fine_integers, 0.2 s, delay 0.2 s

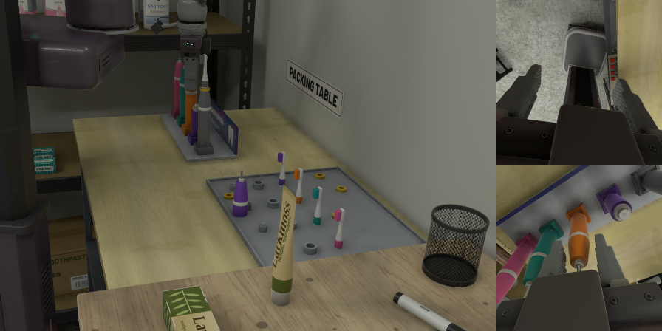R 412 -308 146, 0 0 -100, -100 -4 0, 40. L 335 103 326, 0 0 -100, 0 -100 0, 94. Base. Camera -1050 -503 549, 92 3 -39, 5 -100 5
41190,-30838,14589,-22628,21741,-18,3983,33495,10321,32638,-31406,1,32,9400,0,0,0

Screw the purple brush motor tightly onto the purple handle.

41297,-30812,19377,-23732,20533,8,3983,33492,10338,32634,-31402,0,16,9400,11,10,4
